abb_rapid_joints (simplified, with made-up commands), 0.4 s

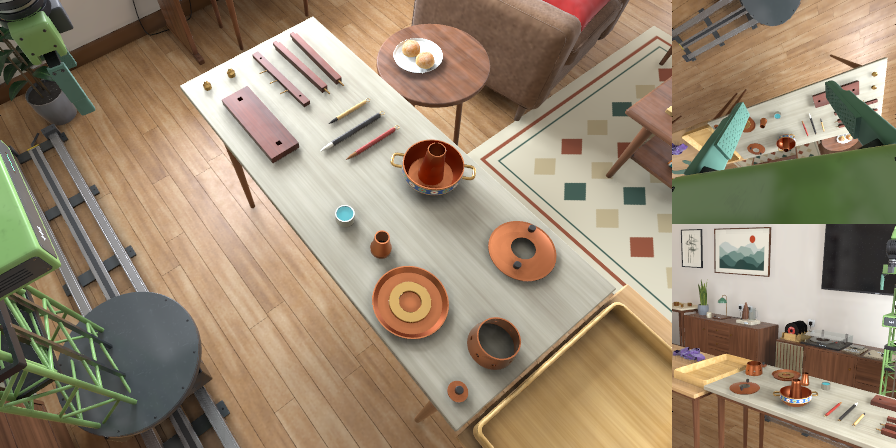R joints 6 0 147 0 34 0, 393 -33 578, 0 0 -100, 9 100 0, 104. Torso joints 866. Camera 434 -734 1109, 25 41 -88, 82 -57 -3
MoveAbsJ [5.8,-0.3,146.7,-0.1,33.8,-0.3], v10, fine, tool0;
g_MoveTo 104.0;
Set_torso [866.1];

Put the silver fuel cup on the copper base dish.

MoveAbsJ [5.7,-0.3,146.7,-0.1,33.8,-0.2], v200, fine, tool0;
